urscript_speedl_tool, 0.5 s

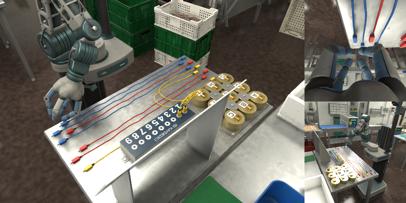R -358 651 585, -48 80 -36, -2 -42 -91, 30, tips 0 -25 157, 25 0 157, 0 25 157, -25 0 157. Base. Camera 717, 0 71 71, 100 1 0

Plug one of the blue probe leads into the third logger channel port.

speedl(in_tool([0.018, -0.016, 0.023, -0.07, 0.03, -0.09]), a=5)
rq_move(207)
set_thumb([0.000, 0.000, 0.000])
set_index([0.000, 0.000, 0.000])
set_middle([0.000, 0.000, 0.000])
set_ring([0.000, 0.000, 0.000])
set_base([0.000, 0.000, 0.000])
